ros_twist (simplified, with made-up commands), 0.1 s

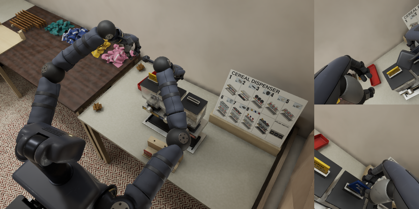R 700 -28 449, -2 0 -100, 100 -4 -2, 0, tips 15 39 124, 24 54 125, 5 54 125, -10 43 56, -22 42 51. L 645 157 580, 0 -1 -100, -100 5 0, 20, tips 15 -29 124, 24 -64 125, 6 -65 125, -10 -41 66, -21 -39 60. Base. Camera -22 -472 1337, 50 38 -78, 56 -83 -5

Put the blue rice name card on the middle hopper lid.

right_twist: {linear: {x: -0.008, y: -0.005, z: -0.008}, angular: {x: -0.05, y: -0.01, z: 0.00}}
right_gripper: {position: 0.000}
right_thumb: {thumb_x: 0.000, thumb_y: 0.000, thumb_z: 0.000}
right_index: {index_x: 0.000, index_y: 0.000, index_z: 0.000}
right_middle: {middle_x: 0.000, middle_y: 0.000, middle_z: 0.000}
right_ring: {ring_x: 0.000, ring_y: 0.000, ring_z: 0.000}
right_little: {little_x: 0.000, little_y: 0.000, little_z: 0.000}
left_twist: {linear: {x: 0.000, y: 0.000, z: 0.000}, angular: {x: 0.00, y: 0.00, z: 0.00}}
left_gripper: {position: 0.020}
left_thumb: {thumb_x: 0.000, thumb_y: 0.000, thumb_z: 0.000}
left_index: {index_x: 0.000, index_y: 0.000, index_z: 0.000}
left_middle: {middle_x: 0.000, middle_y: 0.000, middle_z: 0.000}
left_ring: {ring_x: 0.000, ring_y: 0.000, ring_z: 0.000}
left_little: {little_x: 0.000, little_y: 0.000, little_z: 0.000}
cmd_vel: {linear: {x: 0.000, y: 0.000}, angular: {z: 0.00}}
